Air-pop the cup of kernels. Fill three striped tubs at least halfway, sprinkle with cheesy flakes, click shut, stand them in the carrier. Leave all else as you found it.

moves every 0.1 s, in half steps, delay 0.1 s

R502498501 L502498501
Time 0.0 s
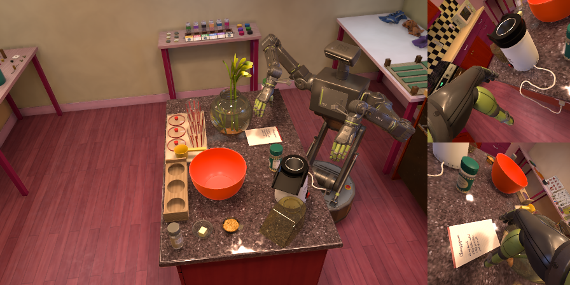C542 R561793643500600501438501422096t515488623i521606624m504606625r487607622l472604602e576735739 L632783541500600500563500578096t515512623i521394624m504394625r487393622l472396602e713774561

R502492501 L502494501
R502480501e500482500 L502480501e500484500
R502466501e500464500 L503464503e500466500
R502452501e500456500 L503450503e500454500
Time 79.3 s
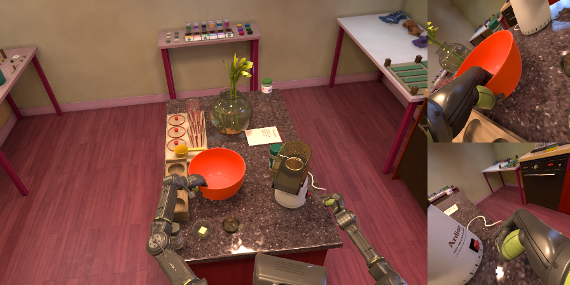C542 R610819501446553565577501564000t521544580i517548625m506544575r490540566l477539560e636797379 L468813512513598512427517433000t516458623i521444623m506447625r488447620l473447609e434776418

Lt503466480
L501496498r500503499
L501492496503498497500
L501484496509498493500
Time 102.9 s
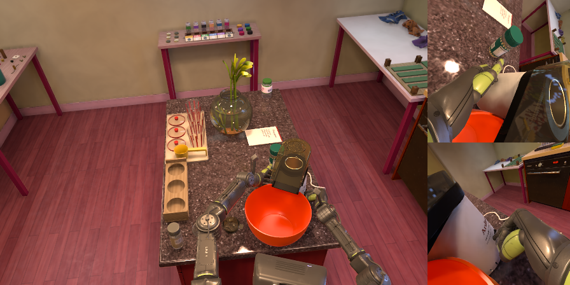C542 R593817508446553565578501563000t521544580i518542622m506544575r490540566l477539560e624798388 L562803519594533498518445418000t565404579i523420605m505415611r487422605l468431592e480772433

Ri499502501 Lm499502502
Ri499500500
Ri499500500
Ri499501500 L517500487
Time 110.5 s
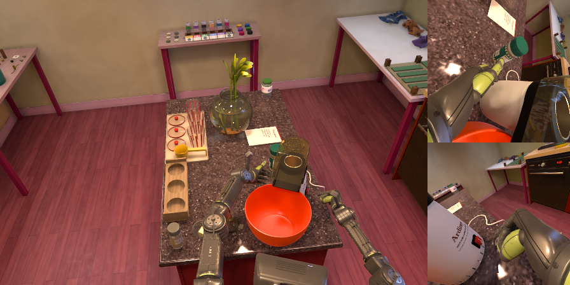C542 R608819506442553562574501568000t521544580i518546624m506544575r490540566l477539560e632794384 L556803525595532501520444419000t565404579i523420605m505416611r487422605l468431592e485772433

hold
hold
hold
hold
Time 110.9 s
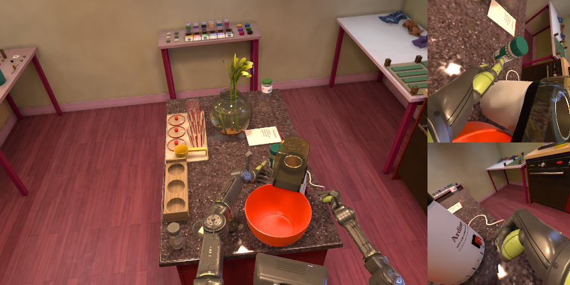C542 R608819506442553562574501568000t521544580i518546624m506544575r490540566l477539560e632794384 L556803525595532501520444419000t565404579i523420605m505416611r487422605l468431592e485772433

hold
hold
hold
hold
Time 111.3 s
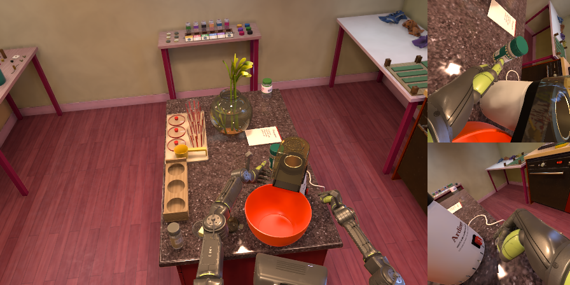C542 R608819506442553562574501568000t521544580i518546624m506544575r490540566l477539560e632794384 L556803525595532501520444419000t565404579i523420605m505416611r487422605l468431592e485772433

hold
hold
hold
hold
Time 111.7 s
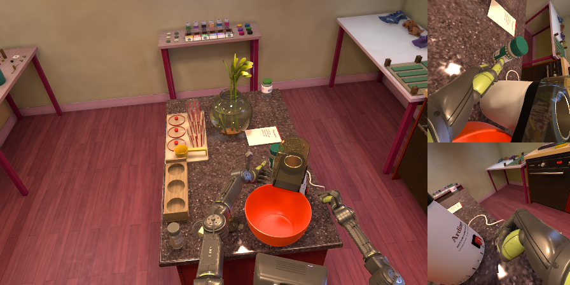C542 R608819506442553562574501568000t521544580i518546624m506544575r490540566l477539560e632794384 L556803525595532501520444419000t565404579i523420605m505416611r487422605l468431592e485772433

hold
hold
hold
hold
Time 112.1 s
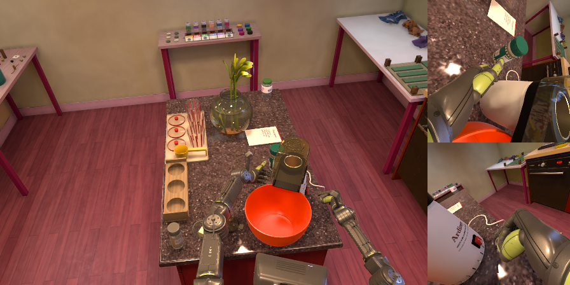C542 R608819506442553562574501568000t521544580i518546624m506544575r490540566l477539560e632794384 L556803525595532501520444419000t565404579i523420605m505416611r487422605l468431592e485772433

hold
hold
hold
hold
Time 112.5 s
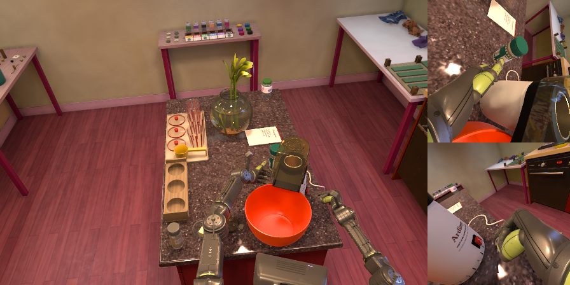C542 R608819506442553562574501568000t521544580i518546624m506544575r490540566l477539560e632794384 L556803525595532501520444419000t565404579i523420605m505416611r487422605l468431592e485772433

hold
hold
hold
hold
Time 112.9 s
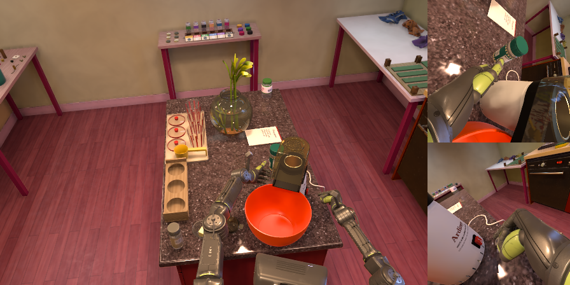C542 R608819506442553562574501568000t521544580i518546624m506544575r490540566l477539560e632794384 L556803525595532501520444419000t565404579i523420605m505416611r487422605l468431592e485772433

hold
hold
hold
hold
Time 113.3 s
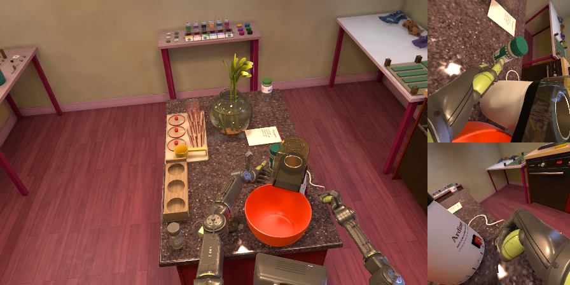C542 R608819506442553562574501568000t521544580i518546624m506544575r490540566l477539560e632794384 L556803525595532501519444419000t565404579i523420605m505416611r487422605l468431592e485772433

hold
hold
hold
hold
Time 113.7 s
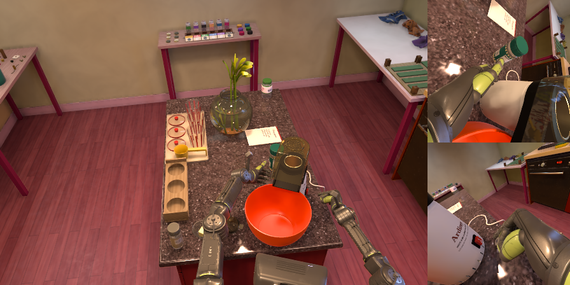C542 R608819506442553562574501568000t521544580i518546624m506544575r490540566l477539560e632794384 L556803525595532501520444419000t565404579i523420605m505416611r487422605l468431592e485772433

hold
hold
hold
hold
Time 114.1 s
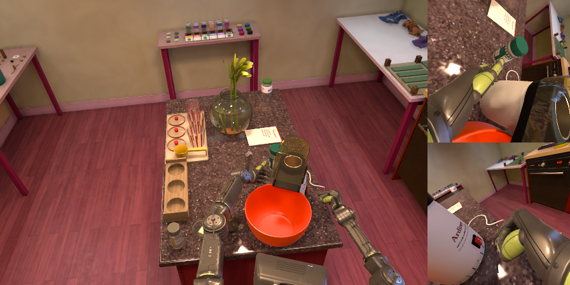C542 R608819506442553562574501568000t521544580i518546624m506544575r490540566l477539560e632794384 L556803525595532501520444419000t565404579i523420605m505416611r487422605l468431592e485772433

hold
hold
hold
hold
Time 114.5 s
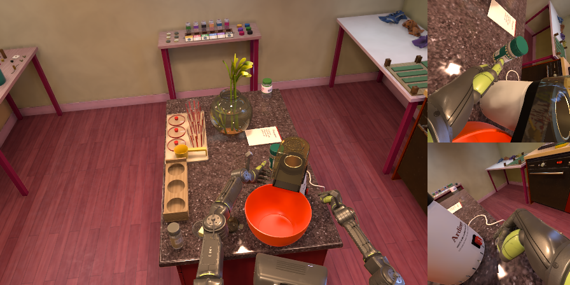C542 R608819506442553562574501568000t521544580i518546624m506544575r490540566l477539560e632794384 L556803525595532501520444419000t565404579i523420605m505416611r487422605l468431592e485772433

hold
hold
hold
hold
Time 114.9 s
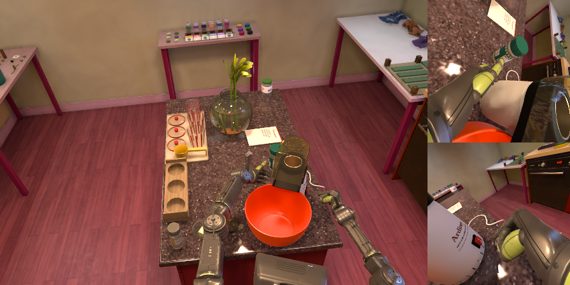C542 R608819506442553562574501568000t521544580i518546624m506544575r490540566l477539560e632794384 L556803525595532501520444419000t565404579i523420605m505416611r487422605l468431592e485772433

hold
hold
hold
hold
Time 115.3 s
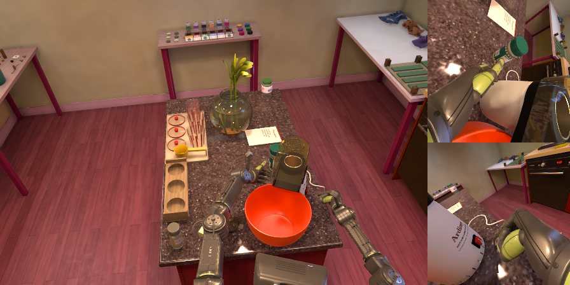C542 R608819506442553562574501568000t521544580i518546624m506544575r490540566l477539560e632794384 L556803525595532501520444419000t565404579i523420605m505416611r487422605l468431592e485772433

hold
hold
hold
hold
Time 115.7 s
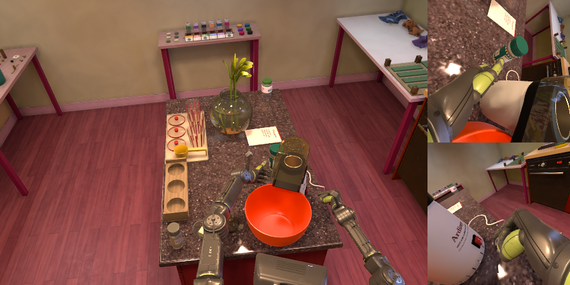C542 R608819506442553562574501568000t521544580i518546624m506544575r490540566l477539560e632794384 L556803525595532501520444419000t565404579i523420605m505416611r487422605l468431592e485772433

hold
hold
hold
hold
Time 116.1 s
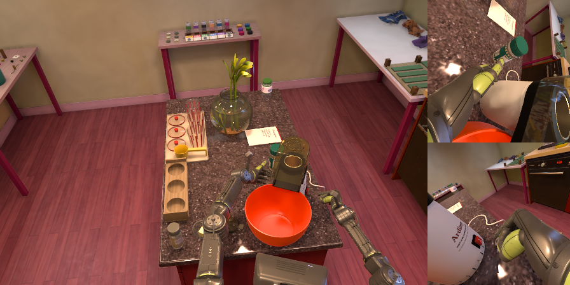C542 R608819506442553562574501568000t521544580i518546624m506544575r490540566l477539560e632794384 L556803525595532501520444419000t565404579i523420605m505416611r487422605l468431592e485772433

hold
hold
hold
hold
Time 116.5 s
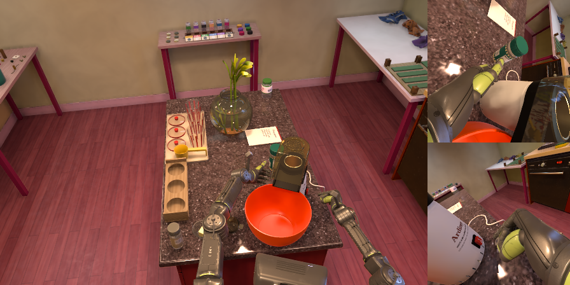C542 R608819506442553562574501568000t521544580i518546624m506544575r490540566l477539560e632794384 L556803525595532501520444419000t565404579i523420605m505416611r487422605l468431592e485772433

hold
hold
hold
hold
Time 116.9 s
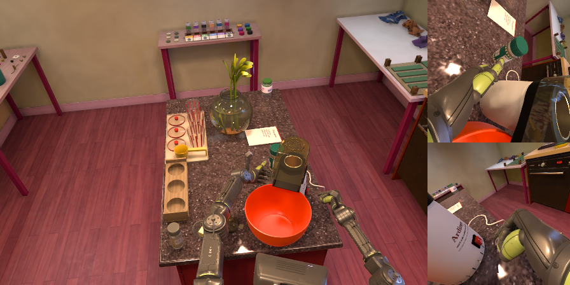C542 R608819506442553562574501568000t521544580i518546624m506544575r490540566l477539560e632794384 L556803525595532501520444419000t565404579i523420605m505416611r487422605l468431592e485772433

hold
hold
hold
hold
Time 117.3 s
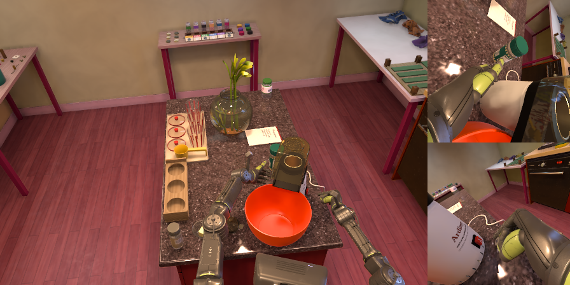C542 R608819506442553562574501568000t521544580i518546624m506544575r490540566l477539560e632794384 L556803525595532501520444419000t565404579i523420605m505416611r487422605l468431592e485772433

hold
hold
hold
hold
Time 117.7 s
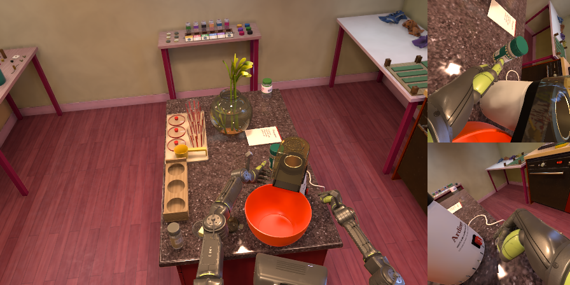C542 R608819506442553562574501568000t521544580i518546624m506544575r490540566l477539560e632794384 L556803525595532501520444419000t565404579i523420605m505416611r487422605l468431592e485772433

hold
hold
hold
hold
